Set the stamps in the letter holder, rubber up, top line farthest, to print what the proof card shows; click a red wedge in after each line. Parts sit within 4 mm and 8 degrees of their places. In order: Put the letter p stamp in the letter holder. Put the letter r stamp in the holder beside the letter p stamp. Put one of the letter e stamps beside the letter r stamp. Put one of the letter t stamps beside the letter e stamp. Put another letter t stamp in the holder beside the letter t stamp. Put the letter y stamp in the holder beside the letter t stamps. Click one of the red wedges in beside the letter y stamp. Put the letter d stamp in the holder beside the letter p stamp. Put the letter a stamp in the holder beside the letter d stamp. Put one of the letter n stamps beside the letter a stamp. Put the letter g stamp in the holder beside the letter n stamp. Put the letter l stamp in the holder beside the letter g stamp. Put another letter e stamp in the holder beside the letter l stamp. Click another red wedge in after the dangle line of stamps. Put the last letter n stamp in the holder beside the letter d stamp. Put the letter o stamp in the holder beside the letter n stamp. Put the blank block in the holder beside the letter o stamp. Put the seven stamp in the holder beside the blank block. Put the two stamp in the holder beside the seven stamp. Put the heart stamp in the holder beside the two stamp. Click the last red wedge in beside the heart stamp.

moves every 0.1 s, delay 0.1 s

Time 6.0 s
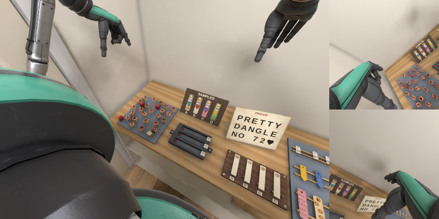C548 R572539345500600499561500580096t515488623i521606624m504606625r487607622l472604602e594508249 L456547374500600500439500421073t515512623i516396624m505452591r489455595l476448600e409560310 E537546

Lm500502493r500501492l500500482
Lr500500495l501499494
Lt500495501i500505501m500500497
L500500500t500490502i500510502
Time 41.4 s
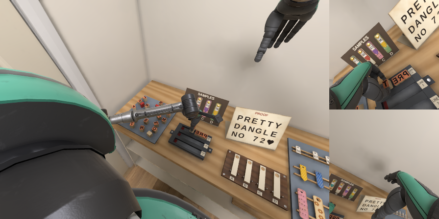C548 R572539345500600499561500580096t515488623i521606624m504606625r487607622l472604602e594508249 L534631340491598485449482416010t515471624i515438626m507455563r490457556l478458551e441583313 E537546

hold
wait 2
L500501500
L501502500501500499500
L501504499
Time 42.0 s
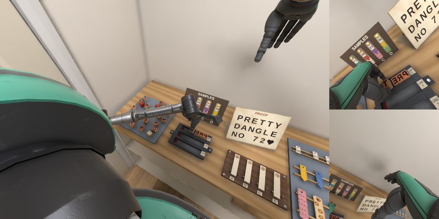C548 R572539345500600499561500580096t515488623i521606624m504606625r487607622l472604602e594508249 L534631340491598485449483416010t515471624i515438626m507455563r490457556l478458551e441583313 E537546

L501505499
L502504499
L502503500501500499500
L502503500503500498500
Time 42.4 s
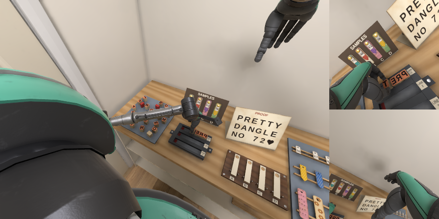C548 R572539345500600499561500580096t515488623i521606624m504606625r487607622l472604602e594508249 L535633340492599486449484416010t515471624i515438626m507455563r490457556l478458551e441584312 E537546

L500503498506500496500
L500503496508500495500
L499504496508500495500
L499505496507500495500
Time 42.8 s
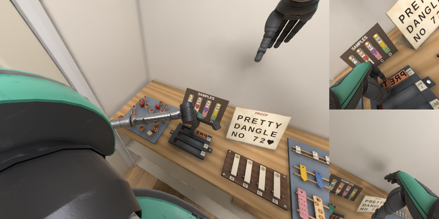C548 R572539345500600499561500580096t515488623i521606624m504606625r487607622l472604602e594508249 L535635339497600493448493415010t515472624i515438625m507455563r490457556l478458551e438585310 E537546

L499503497505500497500
hold
hold
Lt502486496i502513496
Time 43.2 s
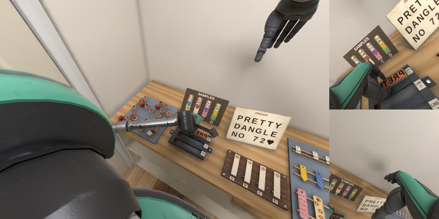C548 R572539345500600499561500580096t515488623i521606624m504606625r487607622l472604602e594508249 L535636339501600501448501414010t515472624i515438625m507455563r490457556l478458551e436585308 E537546

L501501500t501493498i501506498
Lt500501500i500500499
L500501500t500501500i500499500
Lt500501500i500499500
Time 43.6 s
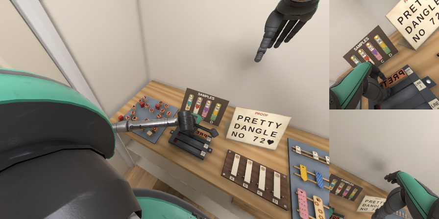C548 R572539345500600499561500580096t515488623i521606624m504606625r487607622l472604602e594508249 L535636339501600501448501414012t515473624i515437625m507455563r490457556l478458551e436585308 E537546

Lt500502500i500498500
L500499499t500503500i500497500
L499498499t500510500i500490500m500501504r500501502l500501501
L499497499t500508500m500500506r500502506l501502505
L500495500t500504500m499500506r500502504l500502504
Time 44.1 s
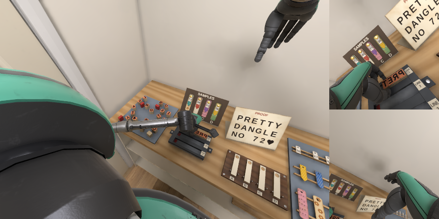C548 R572539345500600499561500580096t515488623i521606624m504606625r487607622l472604602e594508249 L535636338501600501448501414022t515480624i515429625m507456565r490458557l478459551e436585308 E537546

L500493500m499500506r500503504l500500504
L500486500t500499500m500501505r500502504l501501504
L499480500l501501504
L497478501500498500500m500500502
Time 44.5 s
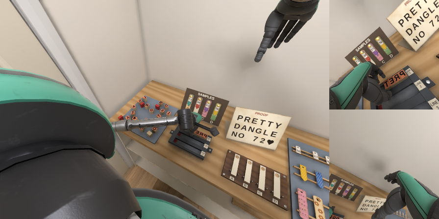C548 R572539345500600499561500580096t515488623i521606624m504606625r487607622l472604602e594508249 L535633338501600501448501414026t515482624i515426625m506456572r490461562l478460557e435585309 E537546

L493480504500495500500r500499501
L483486510500488500500r500499501l500500501e493494503
L470493516499479500500r500499501e489494500
L456498524499470500500r500500501e485495496
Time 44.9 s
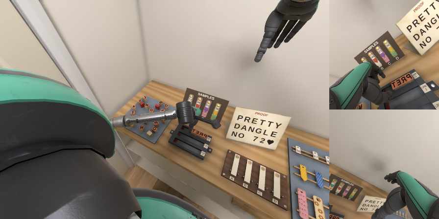C548 R572539345500600499561500580096t515488623i521606624m504606625r487607622l472604602e594508249 L531625340501600501456501410025t515481624i515426625m506456574r490460565l479461559e434583310 E537546

L447500529499463501500e484496494
L442501533500459501500e486497494
L441502533500459501500e489498495
L447504529500463501500e493500495
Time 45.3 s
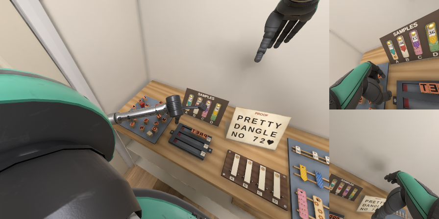C548 R572539345500600499561500580096t515488623i521606624m504606625r487607622l472604602e594508249 L510624352501600500506500400025t515481624i515426625m506456574r490460566l478461560e427581308 E537546

L456506524499468501500e497501496
L470509517499478501500
L482511510500488501500
L492510504501495501500
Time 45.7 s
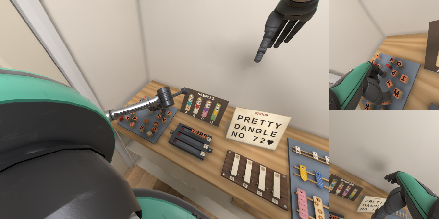C548 R572539345500600499561500580096t515488623i521606624m504606625r487607622l472604602e594508249 L491627362501600499549499413025t515481624i515425625m506456574r490460566l478461560e425581306 E537546

L498507501
hold
L500501500500500500500
hold
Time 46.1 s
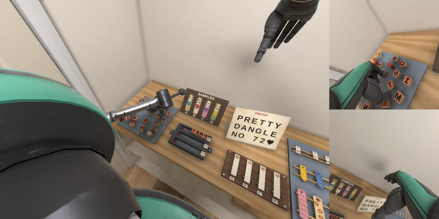C548 R572540345500600499561500580096t515488623i521606624m504606625r487607622l472604602e594508249 L489630364500600500553500415025t515481624i515425625m506456574r490460566l478461560e425581306 E537546

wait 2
L501503499t500495500i500505500
L501508499
L500510499i500505500
L500510500t500496500i500505500
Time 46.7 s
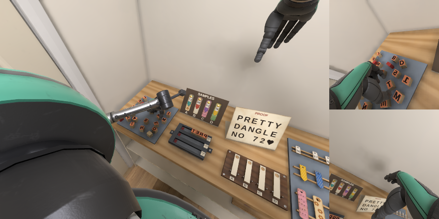C548 R572540345500600499561500580096t515488623i521606624m504606625r487607622l472604602e594508249 L489632363500600500553500415019t515477624i515430625m506456574r490460566l478461560e425582305 E537546

L500509500t500496500i500505500
L500507500500499500500t500496500i500505500
L500504500t500496500i500505500
L500503500500500500500t500496500i500505500
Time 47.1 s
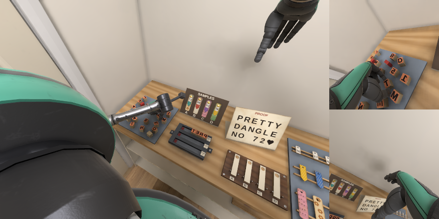C548 R572540345500600499561500580096t515488623i521606624m504606625r487607622l472604602e594508249 L489636363500600500554500416012t515473624i515435626m506456574r490460566l478461560e426583304 E537546

Lt500498499i500503499
Lt501493498i501508497m500500498r500499499l500500498
Lt501487497i502513496m500500497r500500497l501500497
L500499500t501486496i502513496m500500497
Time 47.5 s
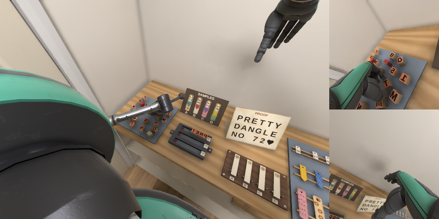C548 R572540345500600499561500580096t515488623i521606624m504606625r487607622l472604602e594508249 L489636363500600500554500416010t515472624i515437625m506456573r490460565l478461559e426583304 E537546

L500496500t501485496i502513496m500500497r500500497l501499497
L500493500m500500497r500500497
L500485500t501486496m500500497r500500497l500500498
L500478499i502514496m500500497r500500497l500500498
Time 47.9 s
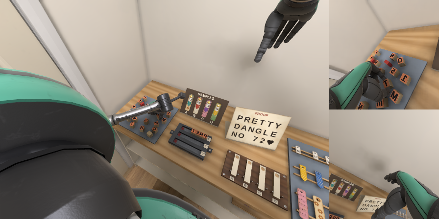C548 R572540345500600499561500580096t515488623i521606624m504606625r487607622l472604602e594508249 L489635363500600500554500416010t515471624i516437625m506456570r490460562l479460555e426583304 E537546

L502476499500502500500
L506479497499505501500m500500497r500499497l500499498
L516486492498512501500
L526493487497521501500m500500497l500499498e502495508
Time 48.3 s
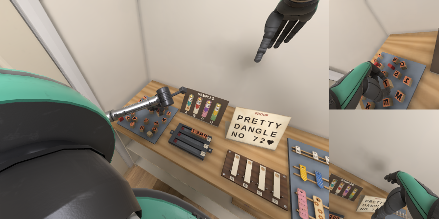C548 R572540345500600499561500580096t515488623i521606624m504606625r487607622l472604602e594508249 L490626363500600500551500414010t515471624i515437625m506456566r490460558l479460553e425581306 E537546

L536498482495531501500r499499499
L543499479494537502500
L547500477493540501500m500499499r499499499l500499499
L548501476492541499500
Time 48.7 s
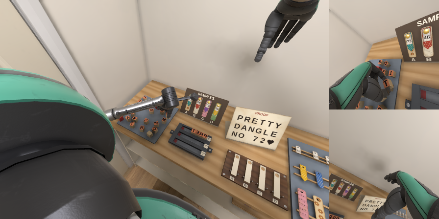C548 R572539345500600499561500580096t515488623i521606624m504606625r487607622l472604602e594508249 L505624356496600494512494401010t515471624i515437626m507456564r490459557l478459551e427580309 E537546

L545505478492537498500
L540508480494531498500
L530511485496521498500
L519512490497512499500
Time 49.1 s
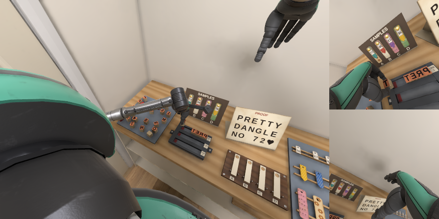C548 R572539345500600499561500580096t515488623i521606624m504606625r487607622l472604602e594508249 L525626345491599486456484412010t515471624i515437626m507455563r490458556l478458551e435581312 E537546

L510511495498506499500
L505508497
L501505499
hold
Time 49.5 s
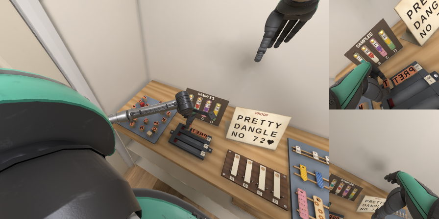C548 R572539345500600499561500580096t515488623i521606624m504606625r487607622l472604602e594508249 L529631343491598485449482416010t515471624i515437626m507455563r490458556l478458551e437583312 E537546

hold
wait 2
L500500499501499499500
L500502498502499498500
L501504497
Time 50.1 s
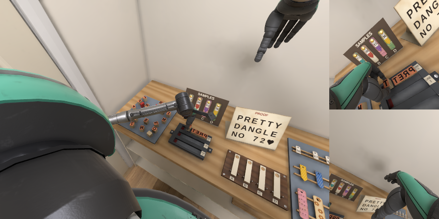C548 R572539345500600499561500580096t515488623i521606624m504606625r487607622l472604602e594508249 L529631343491599485449483416010t515471624i515437626m507455563r490458556l478458551e437583311 E537546

L501505498
L501505499501500500500
L502504501501500499500
L502503500503500498500
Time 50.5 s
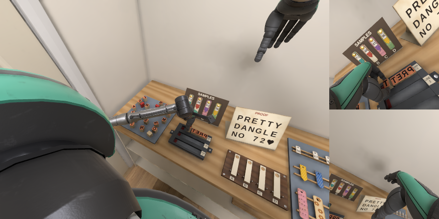C548 R572539345500600499561500580096t515488623i521606624m504606625r487607622l472604602e594508249 L529633342493599487449485415010t515471624i515437626m507455563r490458556l478458551e436584310 E537546

L501503498505500497500
L500503496507500496500e491499496
L499504495508500495500
L499505496508500495500
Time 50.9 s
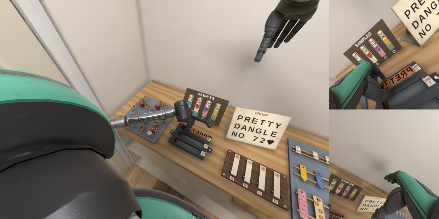C548 R572539345500600499561500580096t515488623i521606624m504606625r487607622l472604602e594508249 L530635342497600494449493414010t515471624i515438625m507455563r490458556l478458551e434584309 E537546

L500503497505500496500
hold
L500500499
hold
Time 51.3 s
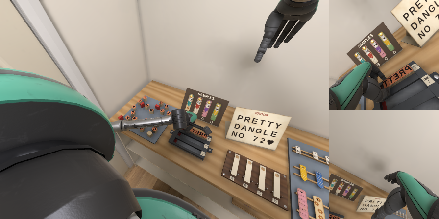C548 R572539345500600499561500580096t515488623i521606624m504606625r487607622l472604602e594508249 L530636341502600501449502414010t514471624i515438626m507455563r490458556l478458551e431584307 E537546

Lt502489497i502511496r500499500
Lt501496499i501504499
L500501500t500501500i500499500r500501500
Lt500501500r500501500
Lt500502500i500499500
Lt500502500i500498500
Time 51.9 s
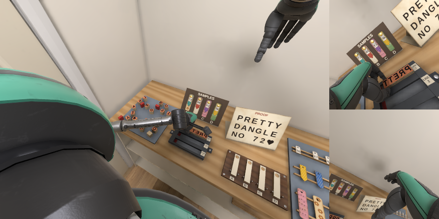C548 R572539345500600499561500580096t515488623i521606624m504606625r487607622l472604602e594508249 L530636341502600501449502414013t514473624i515435626m507455563r490459556l478458550e431584307 E537546

L500499499t500505500i500494500m500500501r500500501l500500501
L499498499t501511500i500490500m500502504r500501502l501502503
L499497499t501508500i500493500m500500506r500501506l501502505
L500496500t501503500m500500506l501503504
